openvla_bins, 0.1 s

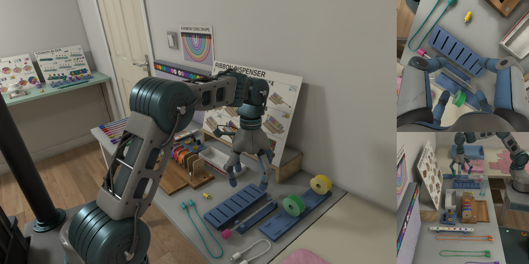R 155 132 779, 6 93 37, 89 -22 41, 97, tips 0 -58 157, 58 0 157, 0 58 157, -58 0 157. Base. Camera 605, -9 -88 -46

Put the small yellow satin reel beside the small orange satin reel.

152 127 126 131 146 136 156 128 128 128 128 128 128 128 128 128 128 128 128 128 128 128
